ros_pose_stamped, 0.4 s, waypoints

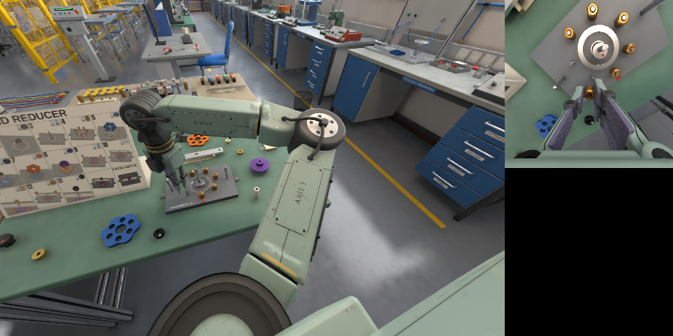R 641 51 89, 0 0 -100, -69 -72 0, 16. Base. Camera 230 -31 522, 64 -26 -72, -38 -93 0
pose: {position: {x: 0.6411, y: 0.0512, z: 0.0886}, orientation: {x: -0.927, y: 0.374, z: 0.002, w: 0.002}}
gripper: {position: 0.0158}
base: {forward: 0.0000, left: 0.0000, turn_left: 0.000}

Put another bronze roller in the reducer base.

pose: {position: {x: 0.6443, y: 0.0398, z: 0.0743}, orientation: {x: -0.927, y: 0.375, z: 0.000, w: -0.001}}
gripper: {position: 0.0088}
